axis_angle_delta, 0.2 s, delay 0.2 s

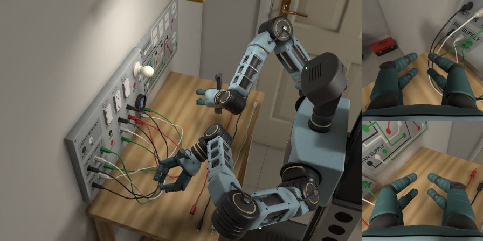R 461 -142 146, 59 -60 -55, -78 -60 -18, 20, tips 19 -18 131, 19 18 131, -19 18 131, -19 -18 131. L 463 294 150, 58 62 -52, 77 -62 12, 20, tips 19 18 131, 19 -18 131, -19 -18 131, -19 18 131. Base. Camera 171 964 1169, 23 -66 -71, -94 -34 0

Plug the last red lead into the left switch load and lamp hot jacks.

right position: -5.5 -10.7 -4.6; rotation: -0.08 0.28 -0.96 22.1; gripper: 1.9; index: 0.0 0.0 0.0; middle: 0.0 0.0 0.0; ring: 0.0 0.0 0.0
left position: -5.6 -2.8 -4.6; rotation: 0.01 0.21 0.98 21.1; gripper: 1.9; index: 0.0 0.0 0.0; middle: 0.0 0.1 0.0; ring: 0.0 0.0 0.0
base: 0.0 0.0 0.0
